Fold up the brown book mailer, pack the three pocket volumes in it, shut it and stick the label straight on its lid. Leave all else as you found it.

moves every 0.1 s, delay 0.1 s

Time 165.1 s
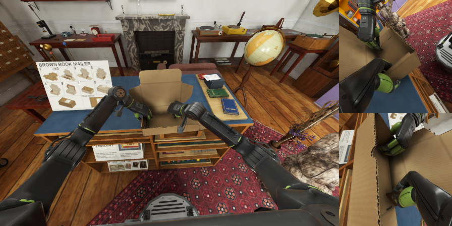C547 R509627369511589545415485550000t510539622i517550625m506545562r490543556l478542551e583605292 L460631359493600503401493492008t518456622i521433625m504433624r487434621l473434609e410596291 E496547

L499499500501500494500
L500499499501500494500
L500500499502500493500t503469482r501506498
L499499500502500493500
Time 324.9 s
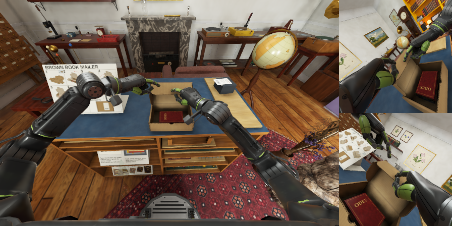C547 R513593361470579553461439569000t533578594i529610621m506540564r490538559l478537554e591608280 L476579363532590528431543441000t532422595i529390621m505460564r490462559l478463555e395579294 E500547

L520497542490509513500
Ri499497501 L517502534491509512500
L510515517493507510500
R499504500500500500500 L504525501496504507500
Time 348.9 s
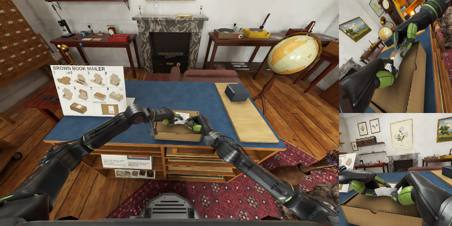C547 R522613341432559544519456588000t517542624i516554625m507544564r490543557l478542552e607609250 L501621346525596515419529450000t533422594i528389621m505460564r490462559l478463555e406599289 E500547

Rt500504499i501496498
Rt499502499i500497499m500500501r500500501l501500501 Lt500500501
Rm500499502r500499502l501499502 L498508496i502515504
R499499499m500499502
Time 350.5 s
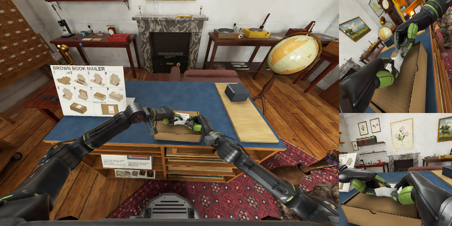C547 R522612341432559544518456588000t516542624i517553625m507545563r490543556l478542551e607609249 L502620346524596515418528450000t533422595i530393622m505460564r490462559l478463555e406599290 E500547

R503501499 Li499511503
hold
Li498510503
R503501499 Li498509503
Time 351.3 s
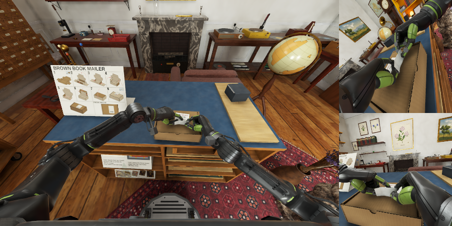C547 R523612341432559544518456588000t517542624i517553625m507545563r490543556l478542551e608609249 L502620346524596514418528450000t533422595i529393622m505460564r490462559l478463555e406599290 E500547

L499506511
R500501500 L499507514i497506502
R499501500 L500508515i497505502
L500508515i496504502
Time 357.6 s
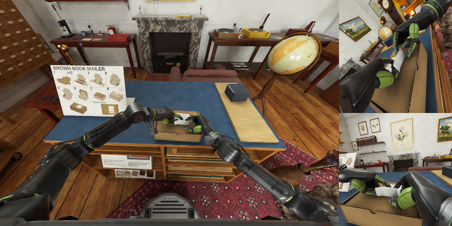C547 R522613341432559544519456588010t515528625i515564626m507543572r490541565l479539558e607610249 L501620347524596515418528450000t533422595i529390621m505460564r490462559l478463555e406599290 E500547

R500501495l500500501
R499501494t499501500e503497499
R499501494
R499500494 Li501509502
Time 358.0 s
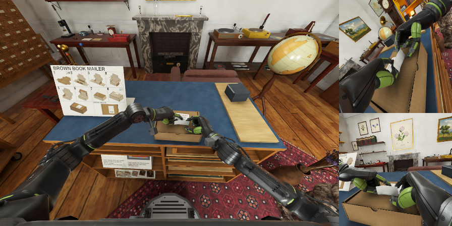C547 R522613339432559544519456588008t514530624i515564625m507543574r490540566l479539559e608609248 L501620346524596515418528450000t533422595i529390622m505460564r490462559l478463555e406599290 E500547

R500500494t501500500
R500500494
R499501494
R499501494 Li501510503
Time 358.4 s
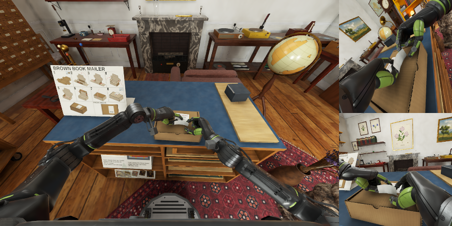C547 R522613337432559544519456588009t515530624i515565626m507544574r490540566l479539559e608609246 L501620346524596515418528450000t533422595i529391621m505460564r490462559l478463555e406599290 E500547

R499501494
R499501494i500497499
R499501495
Ri501494499
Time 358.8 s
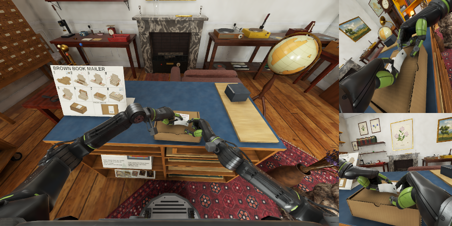C547 R522613335432559544519456588010t515530624i514568626m507544574r490540566l479539559e608610245 L501620346524596515418528450000t533422595i530392621m505460564r490462559l478463555e406599290 E500547

Ri501493499 Li500509503
R499500498i501492499
Ri501491498
R499500499 Li499508503
R501499502i502491498 Li499507503
R505498502i502491498 Li499506502
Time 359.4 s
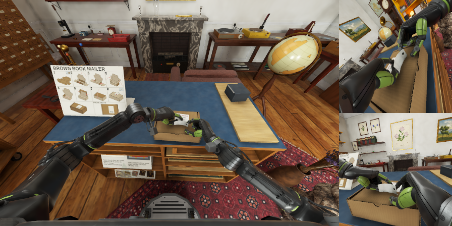C547 R522613335432559544519456588009t515530624i515565626m507544574r490540566l479539559e608609245 L501620346524596515418529450000t533422595i529392622m505460564r490462559l478463555e406599290 E500547

R510496501i501492498
R514495499
R517495498i500498499 Li500506502
R518493497i499504501
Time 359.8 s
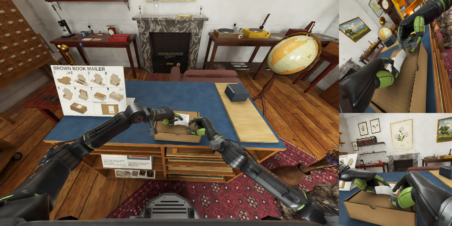C547 R527611336432559544519456588005t515530624i516557624m507544574r490540566l479539559e613604244 L501620346524596515418529450000t533422595i529391622m505460564r490462559l478463555e406599290 E500547

R519491495i499506502
R515492495 Li500506502
R507496497
Li500505502
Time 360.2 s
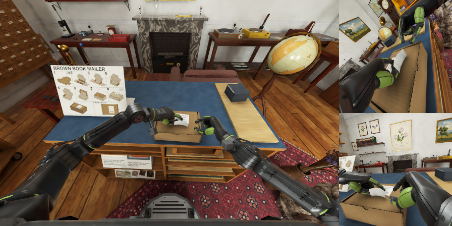C547 R534607334432559544518456588007t515530624i515562626m507544574r490540566l479539559e618598241 L501620346524596515418529450000t533422595i529391622m505460564r490462559l478463555e406599290 E500547

Ri500501500
hold
L499504500
L500499501500500501500
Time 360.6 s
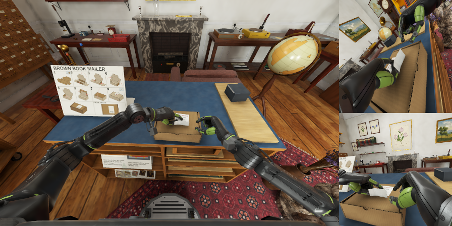C547 R534607334432559544518456588008t515530624i515563626m507544574r490540566l479539559e618598241 L501620346524596515418528450000t533422595i529391622m505460564r490462559l478463555e406599290 E500547

L501495503
L501491505500500500500
L500487507i499503500
R499500499 L500486506i500496498
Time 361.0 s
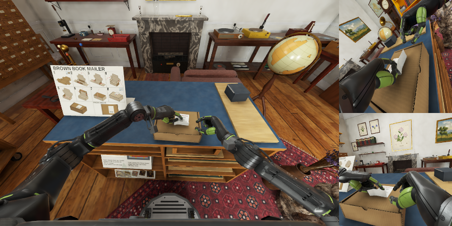C547 R534607334432559544518456588008t515530624i515563626m507544574r490540566l479539559e618598241 L502617348525596515418529450000t533422595i529396624m505460564r490462559l478463555e407597292 E500547

L500489504i500494498
L500495502
hold
hold
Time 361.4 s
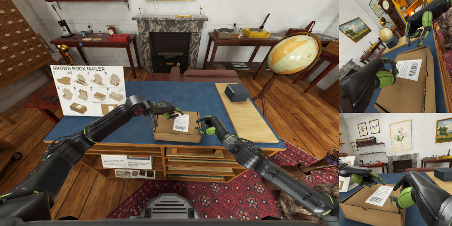C547 R534607334432559544518456588008t515530624i515563626m507544574r490540566l479539559e618598241 L502614350524596515418528450000t533422595i529391622m505460564r490462559l478463555e407596293 E500547

hold
hold
L498501499
L497501499
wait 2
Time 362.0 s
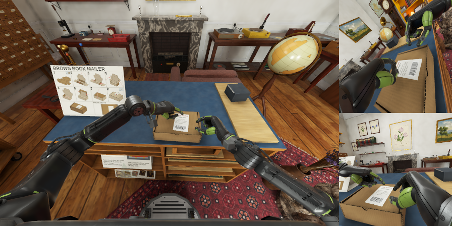C547 R534607334432559544518456588008t515530624i515563626m507544574r490540566l479539559e618598241 L502614350524596515418529450000t533422595i529391622m505460564r490462559l478463555e407596293 E500547

hold
R504508503 L499505493500500501500
R507514507 L497510488499501501500
R505515505 L496512485499502501500
R501512501 L497511486
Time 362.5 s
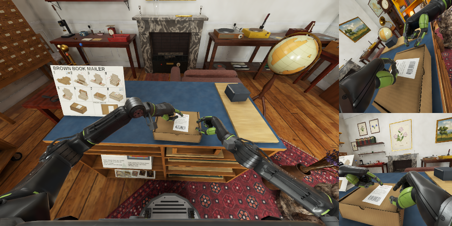C547 R536611336432559544518456588008t515530624i515563626m507544574r490540566l479539559e617599240 L501616347524596514417527451000t533422595i529391622m505460564r490462559l478463555e405597291 E500547

R499510499e499502499 L497510489500501501500
R499508499 L498510492
R500505500 L499510495
R500504500t498499500 L499510495
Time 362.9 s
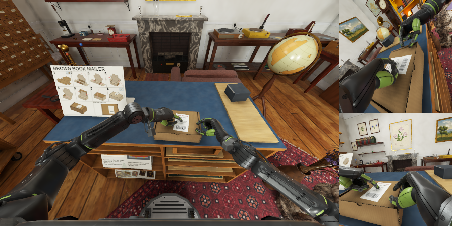C547 R536614336432559544518456588006t517532624i515563626m507544574r490540566l479539559e616600239 L500620343523596514416526452000t533422595i528390621m505460564r490462559l478463555e404599289 E500547

Rt497498501 L497508488
L496507480
Rt496497501 L496505475499500502500i502505502
Rt495496500 L497504475
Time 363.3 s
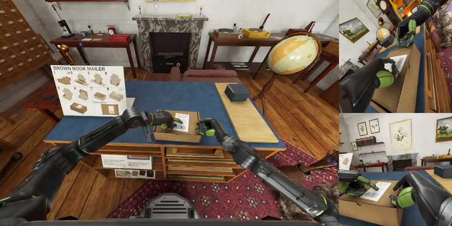C547 R536614337432559544518456588006t518533624i515563626m507544574r490540566l479539559e616600239 L499621338524596514417528452000t533422595i528385619m505460564r490462559l478463555e401600285 E500547

L504504482i502507503
Rt494495500 L513504490i502508503
L515504500i502509503
Rt494495501 L512505510i502508503
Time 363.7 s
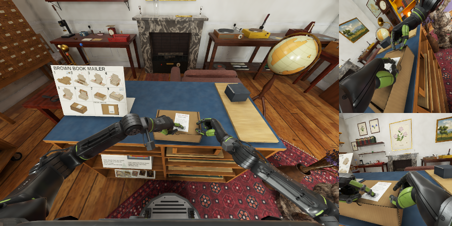C547 R536614337432559544518456588006t517532624i515563626m507544574r490540566l479539559e617600240 L502621332524596514417528451000t533422595i529388620m505460564r490462559l478463555e404602285 E500547

Rt494494501 L508506518i501507502e511494515
L506506523i499505502
Rt494493501 L504507526i498504502
L503507527
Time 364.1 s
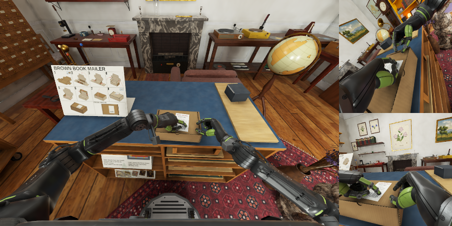C547 R536614337432559544518456588006t516532624i515563626m507544574r490540566l479539559e617601240 L506620339524596514417528452000t533422595i533391621m505460564r490462559l478463555e408600290 E500547

Rt494492501 L503507526i497505502
Rt493492501 L502507525i496505502
L496507522i495506502
Rt493491501 L489507518i494506502
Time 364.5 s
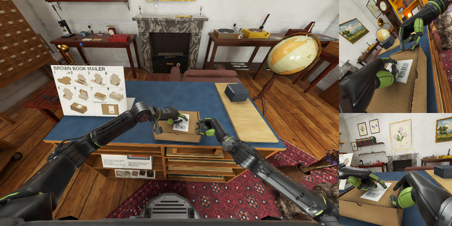C547 R536614337432558544518456588006t516532624i515563626m507544574r490540566l479539559e616601240 L507620349525596514416528453000t533422595i534390621m505460564r490462559l478463555e411598294 E500547

L482507512
Rt493491501 L477506508i493508503
L475506504499499502500i493509503
Rt492490501 L477506499i493510504
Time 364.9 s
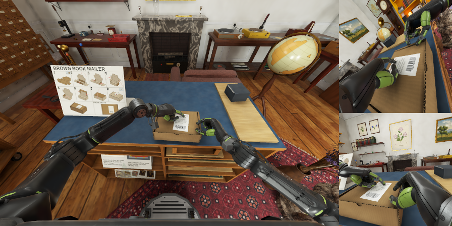C547 R535613337432558544519456588007t516532624i515563626m507544574r490540566l479539559e616601240 L501621353524596514416528453000t533422595i530387620m505460564r490462559l478463555e406597293 E500547

L483506490
L489506481i497511504
L493506476i498513504
L494506474i501513504
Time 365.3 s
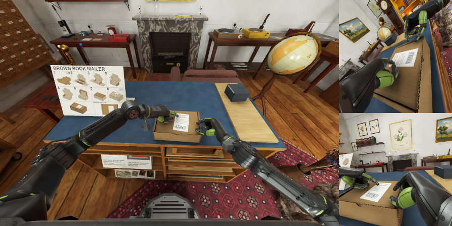C547 R536613337432558544518456588008t516530624i515563626m507544574r490540566l479539559e617600240 L495621348524596514417528452000t533422595i523387620m505460564r490462559l478463555e401597288 E500547

Rt492491501 L494506474i503513504
L495506474
L495506475i504512504
L495506476
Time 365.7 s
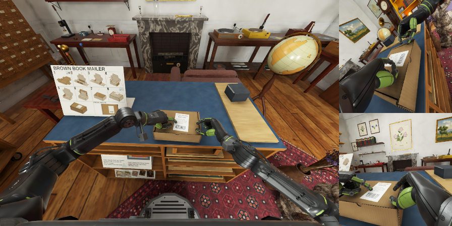C547 R536613337432558544518456588008t515530624i515563626m507544574r490540566l479539559e617600240 L493621338524596514417528452000t533422595i524390621m505460564r490462559l478463555e396598282 E500547

L496506484i502511504
Rt492491501 L498506493i502511504
Li503511503
Rt492490501
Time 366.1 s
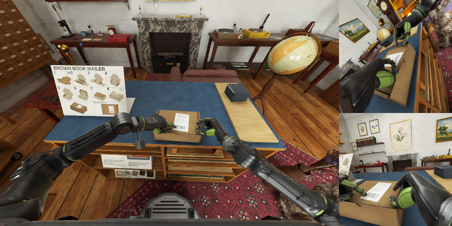C547 R536613337432558544518456588008t515530624i515563626m507544574r490540566l479539559e617600240 L492620333525596514417528451000t533422595i527391622m505460564r490462559l478463555e394598280 E500547

R500502499t491484501i499506500 L499504498i504511503
R500486499t492470499i500518500 L499490497i503510503
R502469497502500500500t492463497i500520500 L497473497499500502500i503509503
R508463489509500499500t498475497 L488463497500498501500i501501500
R514467481515501499500t506501500 L478463495501495500500i499492498
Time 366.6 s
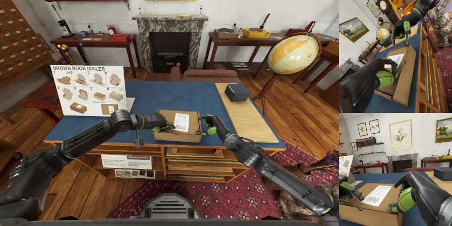C547 R537604336432557545519454587048t507500623i515581626m507544574r490540566l479539559e620595239 L491613332523596513417527451000t533422595i531400625m505460564r490462559l478463555e393594282 E500547

R516475477518500499500t507511502 L468467492502493499500i498491497
R516480476520500499500t506512501 L462470491502491498500
R517483477520501498500 L460473492502491498500i499497499
R517485478519501498500t501503500 L461473493502491498500
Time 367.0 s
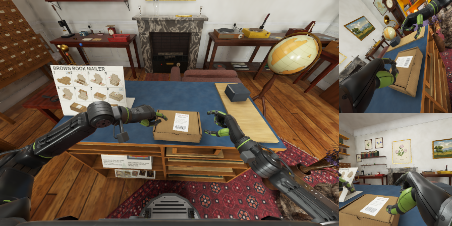C547 R543593327433545559517432572041t515508624i515584626m507544574r490540566l479539559e614600218 L477598330524595519424530442000t533422595i529391622m505460564r490462559l478463555e381585274 E500547

R511492486512500499500 L461473493501491497500
R505499495 L464475493501491498500
L478485496501494499500
L493496499
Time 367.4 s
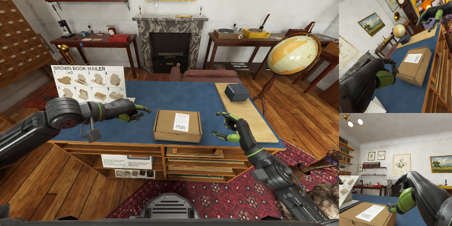C547 R547589323434538565516423561039t515509624i515584626m507544574r490540566l479539559e608603211 L461587328524594525433534434000t533422595i529390622m505460564r490462559l478463555e371573262 E500547

hold
hold
hold
hold
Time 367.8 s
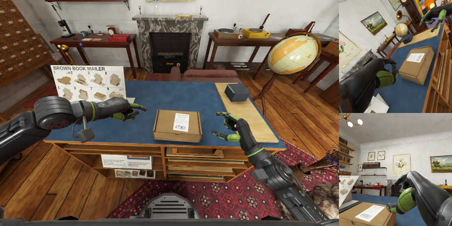C547 R547589323433537565516423562039t515509624i515584626m507544574r490540566l479539559e608604211 L461586328524594525434534433000t533422595i529390622m505460564r490462559l478463555e371573262 E500547

hold
hold
hold
hold
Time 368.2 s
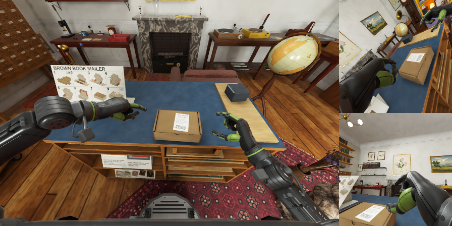C547 R547589323433537565516423562039t515509624i515584626m507544574r490540566l479539559e608604211 L461586328524594524434534433000t533422595i529390622m505460564r490462559l478463555e371573262 E500547

hold
hold
hold
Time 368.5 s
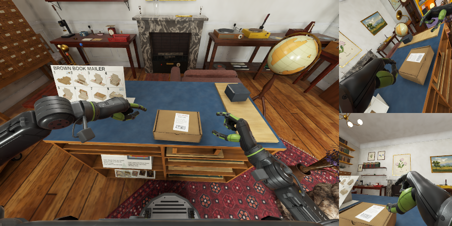C547 R547589323433537565516423562039t515509624i515584626m507544574r490540566l479539559e608604211 L461586328524594524434534433000t533422595i529390622m505460564r490462559l478463555e371573262 E500547

hold
hold
hold
hold
R500501500
done
